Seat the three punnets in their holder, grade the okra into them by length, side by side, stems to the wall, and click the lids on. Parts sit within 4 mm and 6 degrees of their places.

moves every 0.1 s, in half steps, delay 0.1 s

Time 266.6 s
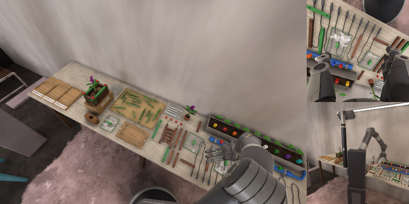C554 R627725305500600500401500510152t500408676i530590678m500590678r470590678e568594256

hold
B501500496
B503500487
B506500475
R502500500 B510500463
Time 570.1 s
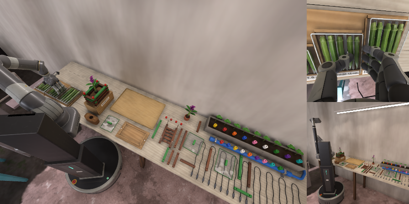C554 R291767467514599492588484454024t500475676i530522678m500522678r470522678e284636397

Re468538472
Re470540472
Re470546472
Re470550472
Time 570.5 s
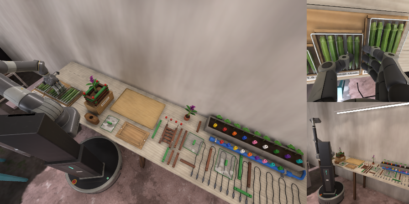C554 R291767467514599493588484454024t500475676i530522678m500522678r470522678e277644391

Re474548474
Re476552476
Re478556476
Re480558476
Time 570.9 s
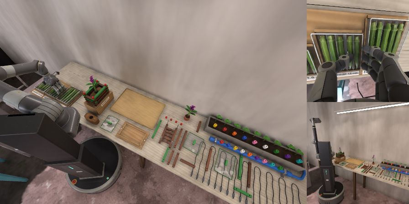C554 R291767467514599493588484454024t500475676i530522678m500522678r470522678e271655385

Re484556480
Re488554484
R502496500e490550484
R500480500e494522486
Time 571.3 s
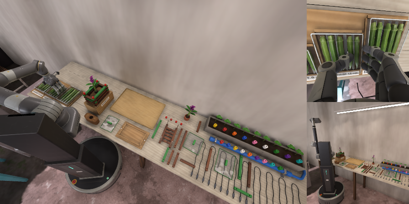C554 R291767467514599493588484454024t500475676i530522678m500522678r470522678e268668380

R502458500
R512428498500502500500
R526406494500504500500
R548398488500508502500e508440492
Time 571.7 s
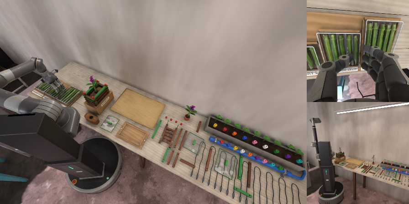C554 R292758467514599493587484454024t500475676i530522678m500522678r470522678e267666377

R570398484500512502500e510444494
R582402480500512500500
R584404478500512500500
R586406478500512500500
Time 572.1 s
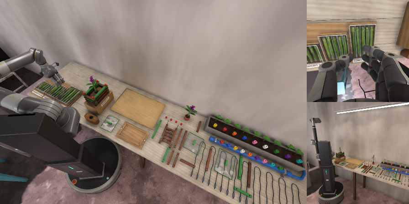C554 R305736464512599493584486447024t500475676i530522678m500522678r470522678e269653375

R588406478500512500500e520450508
R588406478498512500500e520454510
R586406478500512500500e524452514
R588408476500514500500e526452514
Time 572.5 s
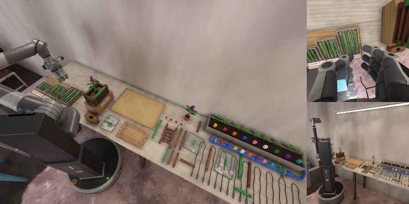C554 R327712459510599492578488439024t500475676i530522678m500522678r470522678e275638377

R592410474500514500500e528456518
R594414470500514500500
R596420466500514500500
R598426462500516500500
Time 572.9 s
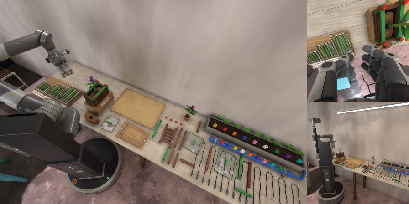C554 R344694453508599493572489431024t500475676i530522678m500522678r470522678e280630379

R602432458500516500500
R604438454500516500500e536472536
R606448448500518500500e536476540
R608460442500518500500e540476544
